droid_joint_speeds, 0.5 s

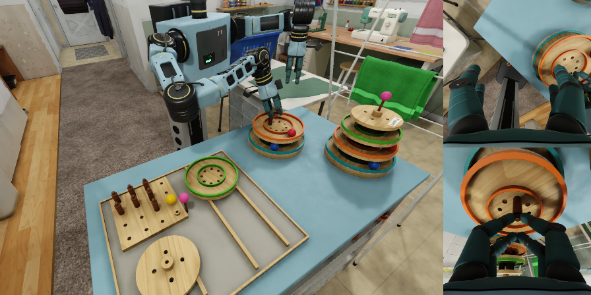R joints 69 36 -72 120 58 -88 -37, 451 -45 135, 36 18 -92, -44 90 0, 5, tips 18 -10 130, 19 12 130, -19 7 130, -19 -7 129. L joints 95 43 -79 110 -82 102 2, 425 137 223, 0 0 -100, 41 -91 0, 112, tips 19 66 131, 19 -66 131, -19 -66 131, -19 66 131. Torso joints 666. Base. Camera 728 -740 555, -48 61 -63, 80 60 -3

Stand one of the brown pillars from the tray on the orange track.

[0.01, 0.01, 0.01, 0.03, 0.01, -0.02, 0.01, 1.00, 0.001, -0.003, 0.001, 0.000, 0.004, 0.001, 0.000, 0.006, 0.002, 0.000, -0.006, 0.002, 0.00, 0.01, 0.00, 0.02, 0.00, 0.00, 0.01, 0.00, 0.000, 0.000, 0.000, 0.000, 0.000, 0.000, 0.000, 0.000, 0.000, 0.000, 0.000, 0.000, 0.001, 0.000, 0.000, 0.000]
